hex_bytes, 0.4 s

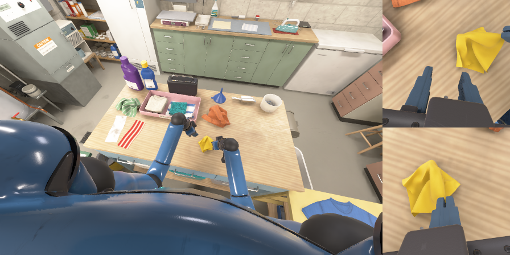R 160 768 356, -13 88 46, 96 0 27, 2. L 19 715 414, 36 90 23, 43 6 -90, 42. Base. Camera 850, 0 85 53, 100 0 0

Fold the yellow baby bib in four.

8E88546737EE81B817FFF8338697967E19297FD7F0800800800
